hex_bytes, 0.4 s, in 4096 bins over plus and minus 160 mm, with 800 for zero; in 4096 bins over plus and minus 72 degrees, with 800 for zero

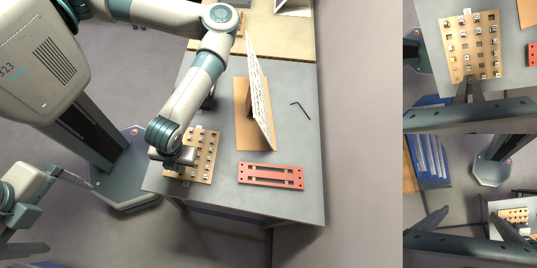R -320 466 47, 0 100 0, 44 0 90, 128. L -109 685 216, 0 100 0, 98 0 -20, 11. Base. Camera 1540, -5 89 45, 100 5 0

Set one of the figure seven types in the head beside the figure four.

800800800800800800000B1082F6F3800800800F1E800800800
